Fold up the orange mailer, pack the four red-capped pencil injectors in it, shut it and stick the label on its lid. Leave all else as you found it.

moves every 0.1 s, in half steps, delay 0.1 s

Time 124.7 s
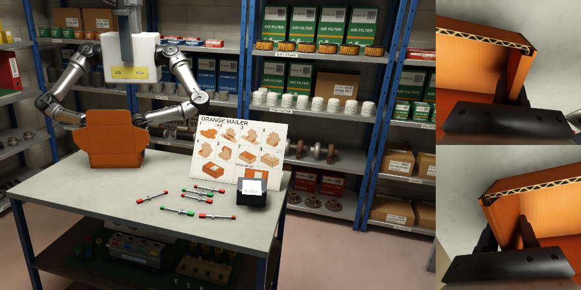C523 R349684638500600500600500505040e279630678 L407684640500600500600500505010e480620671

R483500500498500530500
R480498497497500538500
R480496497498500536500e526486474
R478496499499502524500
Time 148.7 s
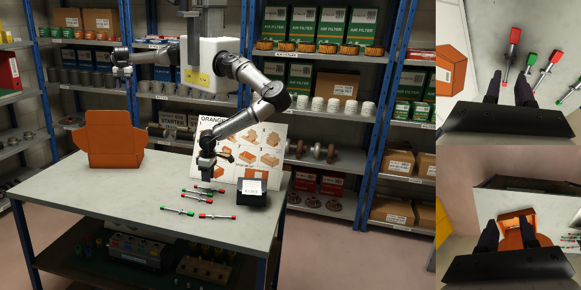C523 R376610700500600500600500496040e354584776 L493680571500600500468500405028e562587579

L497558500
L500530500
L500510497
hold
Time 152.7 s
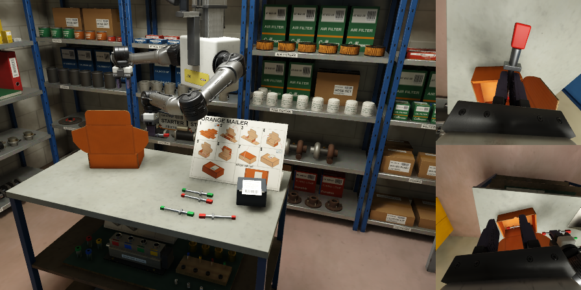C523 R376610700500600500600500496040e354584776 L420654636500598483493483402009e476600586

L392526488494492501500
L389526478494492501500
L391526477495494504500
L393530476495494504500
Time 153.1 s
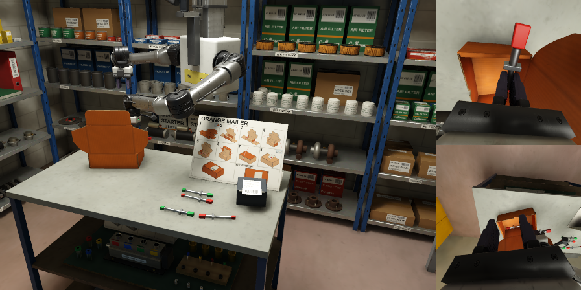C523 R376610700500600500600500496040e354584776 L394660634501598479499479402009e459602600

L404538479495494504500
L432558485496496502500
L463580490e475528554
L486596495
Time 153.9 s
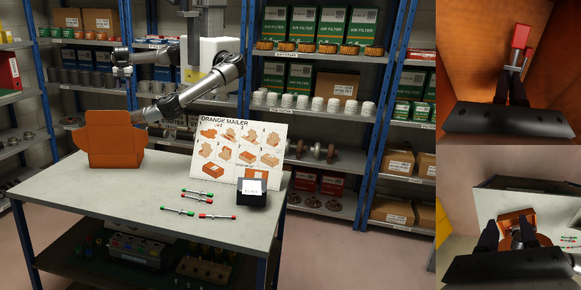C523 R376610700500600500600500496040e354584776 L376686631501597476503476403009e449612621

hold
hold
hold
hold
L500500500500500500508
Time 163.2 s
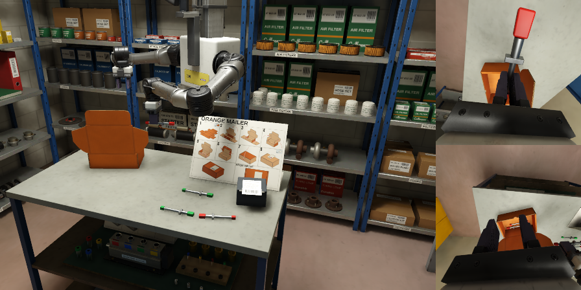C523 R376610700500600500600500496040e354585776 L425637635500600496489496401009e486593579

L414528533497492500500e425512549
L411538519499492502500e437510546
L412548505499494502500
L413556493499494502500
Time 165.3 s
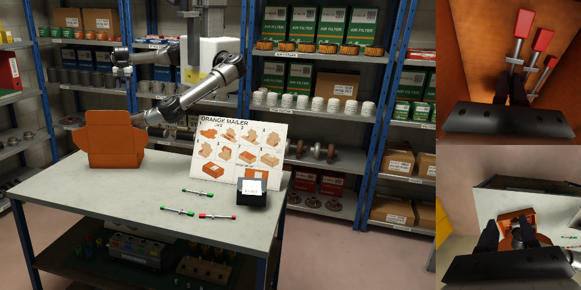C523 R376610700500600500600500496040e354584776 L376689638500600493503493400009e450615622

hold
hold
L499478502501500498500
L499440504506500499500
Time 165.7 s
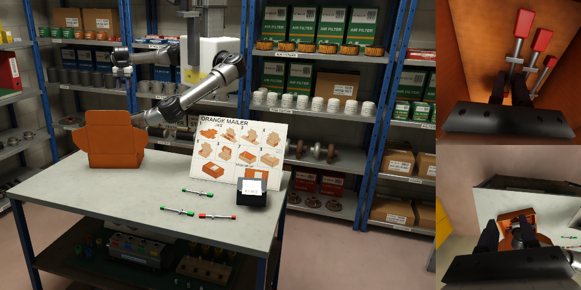C523 R376610700500600500600500496040e354584776 L376689638500600493503493400017e450615622

L501410506507500500500
L504398505507500500500
L520406507507500500500e516458447
L542424506506500499500
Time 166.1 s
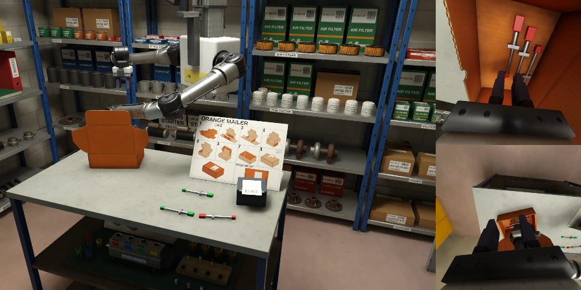C523 R376610700500600500600500496040e354584776 L376670639500600498503498400017e452609614

L572442500
L594458500503500500500
L604466500
L607470499501502498500
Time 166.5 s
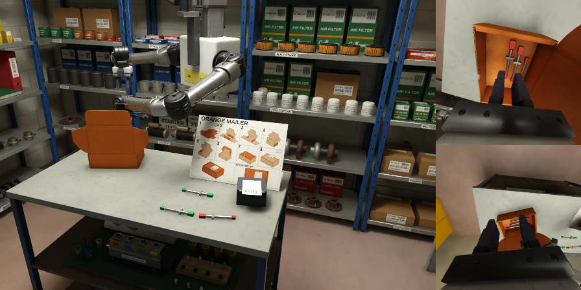C523 R376610700500600500600500496040e354584776 L392658639499600500503500400017e461604600

L607470496e568486441
L606472491
L603476481
L599482473501502498500
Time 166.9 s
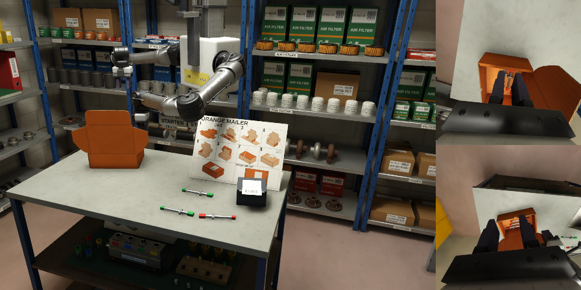C523 R376610700500600500600500496040e354584776 L414652638499600500502500400017e475602587

L594488463
L592492449
L591496440
L588500433498502499500
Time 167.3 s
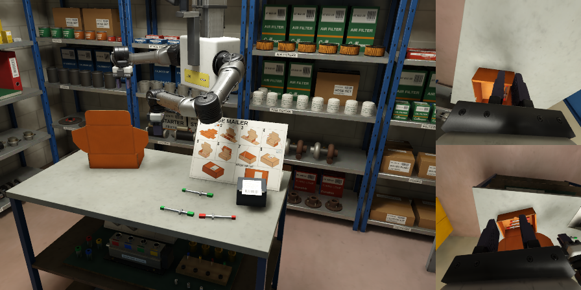C523 R376610700500600500600500496040e354584776 L434649629499600500501500400017e494600578

L584502430
L585502428501502498500e616470481
L585500428
L585500428
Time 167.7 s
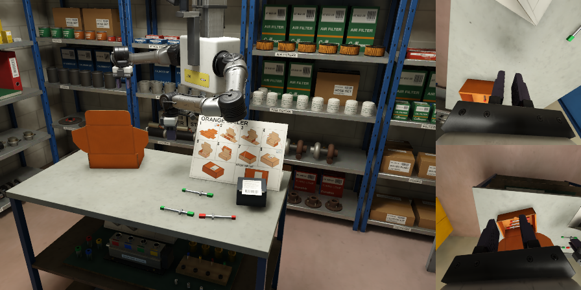C523 R376610700500600500600500496040e354584776 L452649614500600500499500400017e519595572

L584500430500502500500
L584500430
L584500430
L585500428
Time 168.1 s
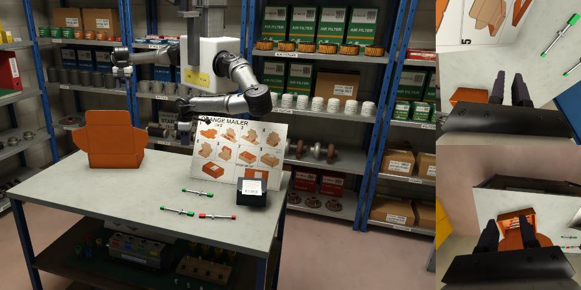C523 R376610700500600500600500496040e354584776 L472649597500600500498500400017e549587574

L585500428
L585500428498502499500
L582502429
L580502427500502500500
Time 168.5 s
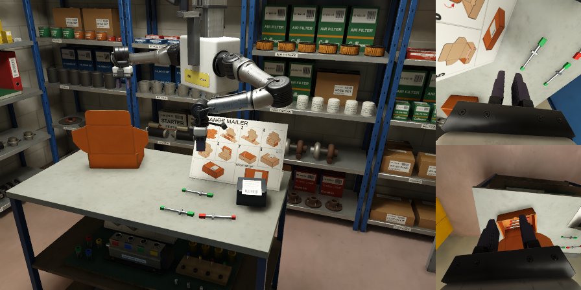C523 R376610700500600500600500496040e354584776 L488649584500600500497500400017e565582579

L576504424
L567508418
L555512414
L545516409498502499500
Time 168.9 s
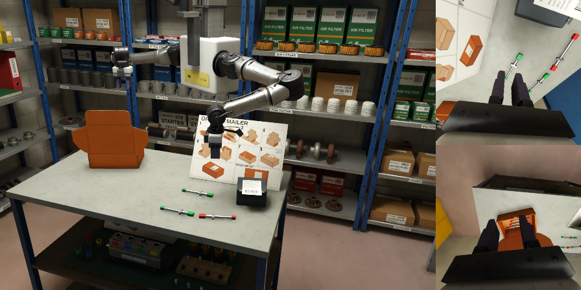C523 R376610700500600500600500496040e354584776 L503650567500600500497500400017e577576586

L535520404
L526524400
L521528397500502500500
L517528396e460514473
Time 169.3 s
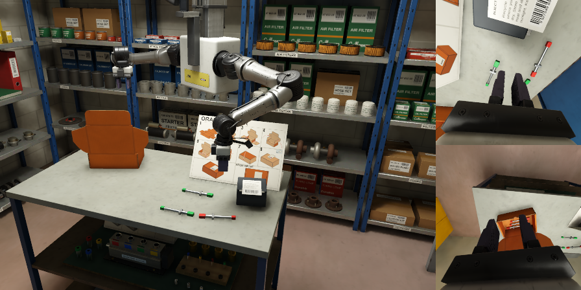C523 R376610700500600500600500496040e354584776 L511656544500600501495501400017e574578585

L517528396e453516473
L516526393
L515524419
L505512459
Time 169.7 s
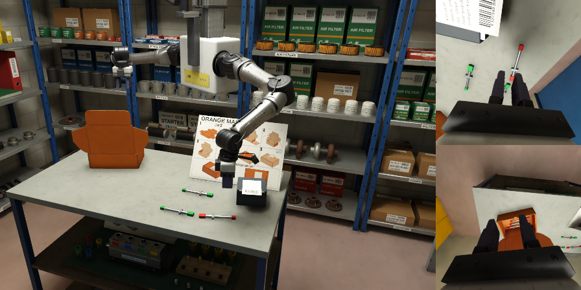C523 R376610700500600500600500496040e354584776 L515661523500600501495501400017e564582579

hold
hold
hold
L490536490500500500511
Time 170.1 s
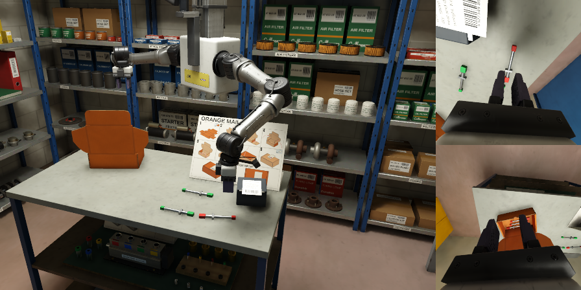C523 R376610700500600500600500496040e354584776 L515662522500600500495500400017e563583579

L480574483
L476592482
L481588486
L490584490
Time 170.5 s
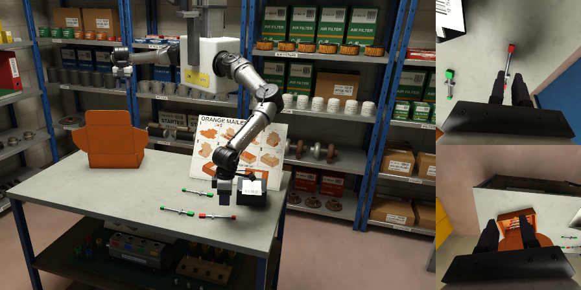C523 R376610700500600500600500496040e354584776 L511676518500600501495501400020e555589576

L494576495
L498554499
L500530500
L501512498
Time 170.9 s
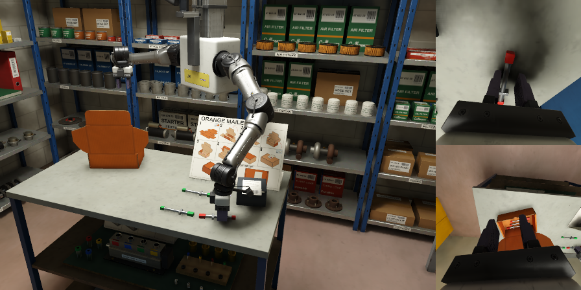C523 R376610700500600500600500496040e354584776 L510690518500600501495501400028e546599576

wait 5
L500500500500500500479
hold
hold
hold
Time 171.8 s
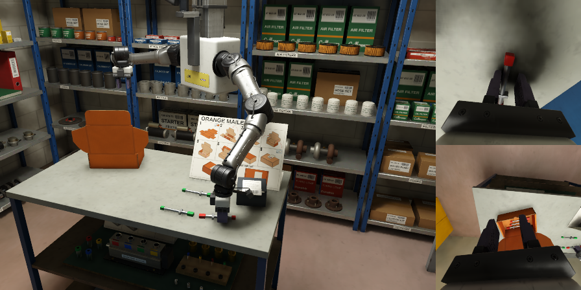C523 R376610700500600500600500496040e354584776 L510691517500600500495500400028e545600576

hold
hold
hold
hold
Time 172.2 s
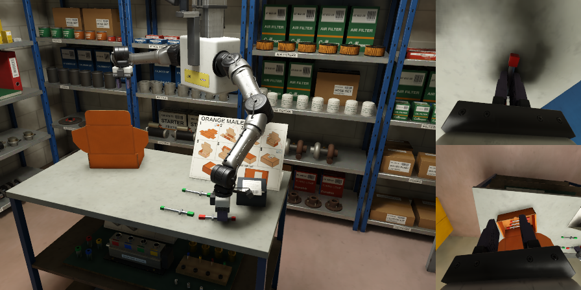C523 R376610700500600500600500496040e354584776 L510691517500600500495500400009e545600576

L500474500
L500428500500500500497e534450495
L499396504
L498392516
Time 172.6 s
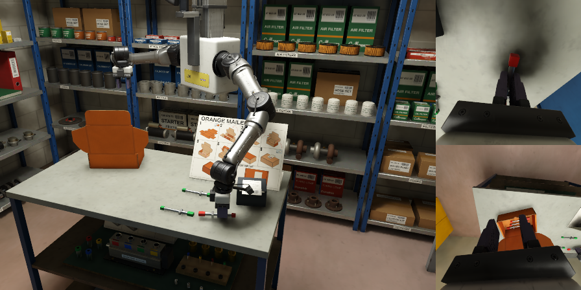C523 R376610700500600500600500496040e354585776 L510684518500600500495500400009e549595575

L494406542
L490420567
L489430583502498501500
L487434592
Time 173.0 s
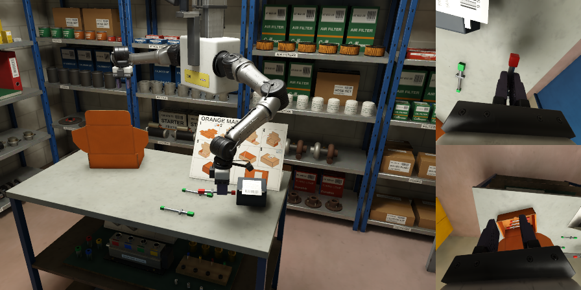C523 R376610700500600500600500496040e354585776 L509664526500600500495500400009e562584578

L486434594504498501500
L486434597
L485438595
L479442593503500500500
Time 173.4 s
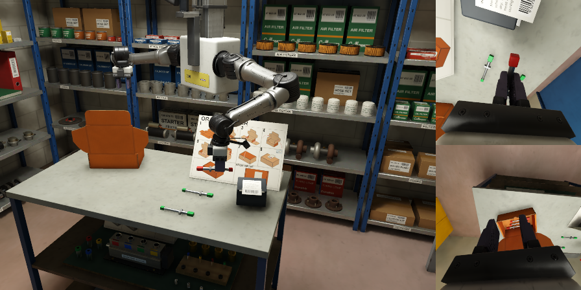C523 R376610700500600500600500496040e354585776 L506650545500600501496501400009e573577584

L470450592504498501500
L458458588504498501500
L446470587
L433482585503500500500
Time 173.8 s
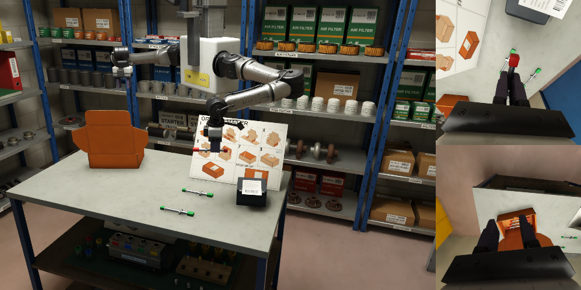C523 R376610700500600500600500496040e354585776 L501639565500600503497503400009e577575586

L423492582504500501500e444512464
L419498580504498501500
L415498579
L417500580503500500500
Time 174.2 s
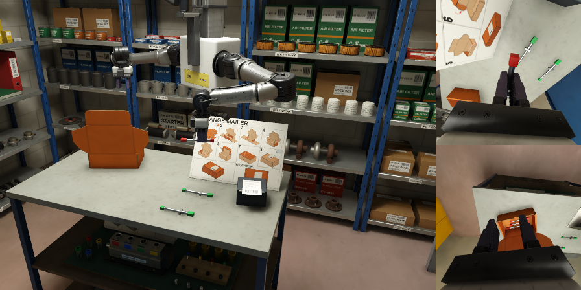C523 R376610700500600500600500496040e354584776 L485637582500600504498504400009e566577580

L415500579503500500500
L416500577
L415500579502498501500e390518474
L417500580504498501500
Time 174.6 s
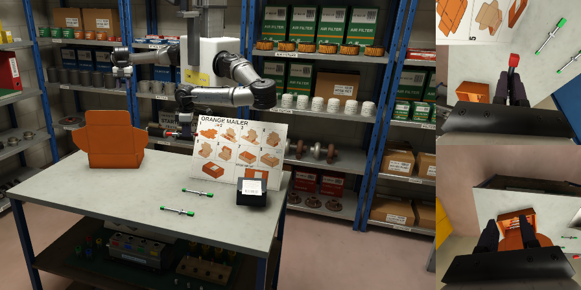C523 R376610700500600500600500496040e354585776 L468637599500600506499506400009e545583572

L416498577
L416500577
L415500579502498501500
L417500580
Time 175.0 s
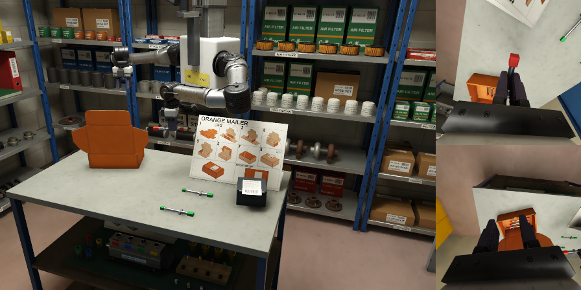C523 R376610700500600500600500496040e354584776 L450637616500600507499507400009e520588570

L416500577502500501500
L415502572504500501500e388510532
L412510562
L412520552502498501500
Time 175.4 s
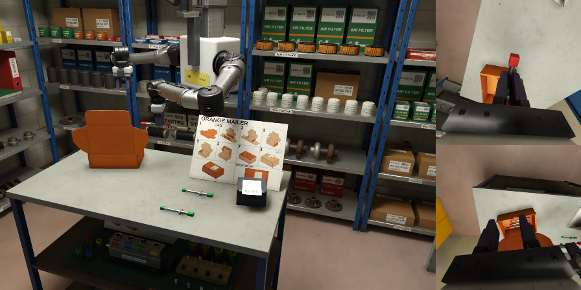C523 R376610700500600500600500496040e354584776 L432637632500600509500509400009e494591575

L410532541502498501500
L407540529
L403548518502500501500
L401554510502500501500
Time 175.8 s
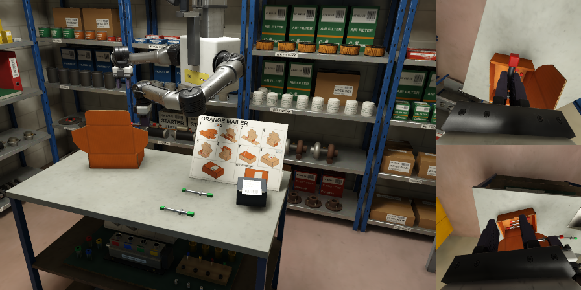C523 R376610700500600500600500496040e354584776 L413643642500599510502510401009e476596585

L402558505502498501500
L400560504502498501500
L403560504502498501500
L409562503
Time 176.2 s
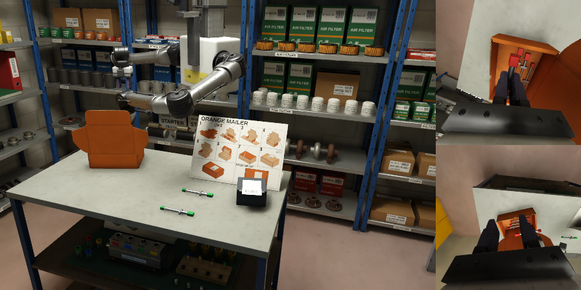C523 R376610700500600500600500496040e354584776 L392655644500599512503512401009e462602598

L427570501502500501500e452522569
L456584500e470530558
L480596497e487540548
L494602495e495546544
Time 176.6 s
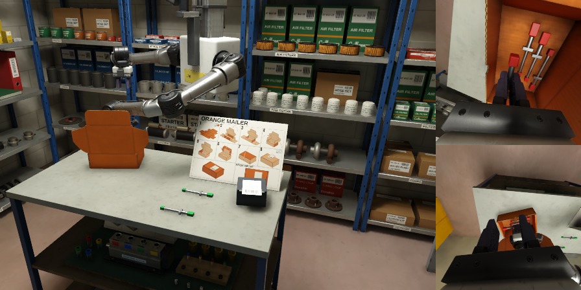C523 R375610700500600500600500496040e354584776 L376670645501599513503513401009e452607612

L499588494e500540537
L501562496e500526527
L500532497
L501514496
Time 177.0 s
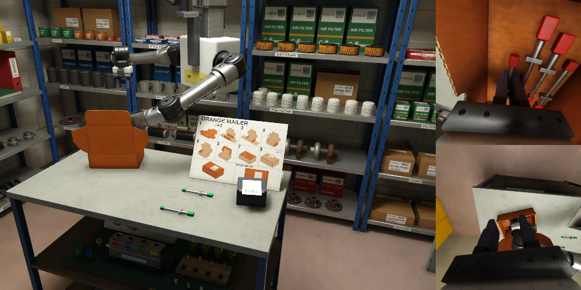C523 R376610700500600500600500496040e354584776 L375687645500599513503513401009e450615621

hold
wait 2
L500498500500500500508
hold
hold
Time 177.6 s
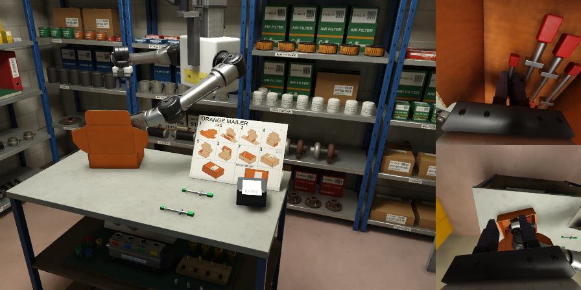C523 R376610700500600500600500496040e354584776 L376689645500599513503513401009e450615622

hold
hold
hold
L501486498497500500500
